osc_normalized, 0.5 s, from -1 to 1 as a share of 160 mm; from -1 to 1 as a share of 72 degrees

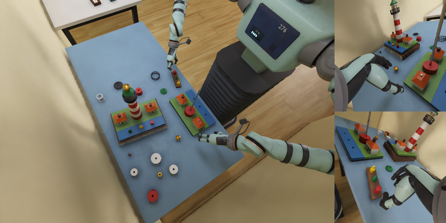R 328 -266 73, -12 24 -96, 89 45 1, 26, tips 13 13 91, 13 65 92, 5 36 62. L 437 189 158, -16 -43 -89, -93 37 -1, 62, tips 13 -3 105, 18 -76 105, 4 -78 105. Base. Camera 712 222 819, -24 -31 -92, -85 52 5

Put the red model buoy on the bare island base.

[-0.005, 0.004, -0.028, -0.003, -0.001, 0.002, 0.41, 0.000, 0.013, 0.000, 0.002, -0.001, -0.003, 0.000, 0.000, 0.006, 0.111, 0.597, 0.226, 0.016, -0.002, 0.054, -0.47, 0.001, -0.003, 0.001, 0.000, 0.005, 0.002, 0.000, 0.013, 0.000, 0.000, 0.000, 0.000]
